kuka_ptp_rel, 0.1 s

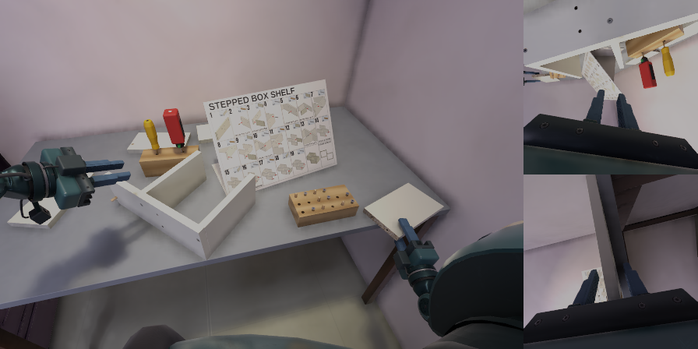R joints 14 70 -91 84 116 84 -108, 340 -541 9, 92 -39 0, 0 0 -100, 44. L joints 60 45 -64 88 -75 36 114, 595 106 228, 44 -78 -44, 88 28 38, 23. Torso joints 404. Base. Head -22 42. Camera 107 -31 579, 69 -28 -67, -37 -93 0

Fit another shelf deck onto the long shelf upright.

R: PTP_REL {A1 1.16, A2 0.01, A3 -1.01, A4 -0.21, A5 0.37, A6 -0.21, A7 0.15}
L: PTP_REL {A1 0.05, A2 0.02, A3 0.00, A4 0.03, A5 -0.01, A6 0.03, A7 0.06}
